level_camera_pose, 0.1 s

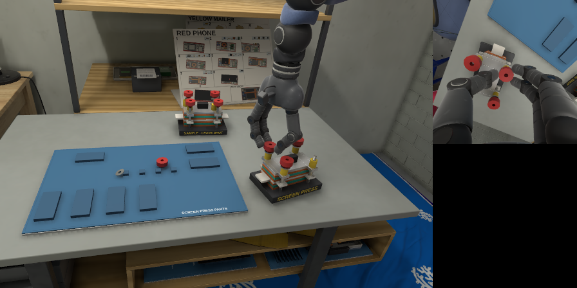R 170 398 676, 0 100 0, -68 0 74, 24, tips 0 -24 176, 15 23 178, -15 23 178. Base. Camera 522, 4 52 85, 100 -7 0
R542600419500600500432500574024t500500500i500500500m500500500 B500500500

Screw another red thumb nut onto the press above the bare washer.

R543597419500600500432500574029t500498500i500502500m500503500
